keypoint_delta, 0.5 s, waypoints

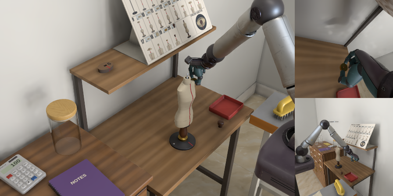R 207 935 1375, -7 100 -1, -28 -1 96, 13, tips 17 27 107, 18 65 108, 6 44 65, -10 41 58, -22 41 52. Base. Camera 1070, 0 60 80, 100 0 0

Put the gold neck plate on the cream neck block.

R474351368498501511502501485t500502499i500496498m500500500r500500500l501499501 B500500500
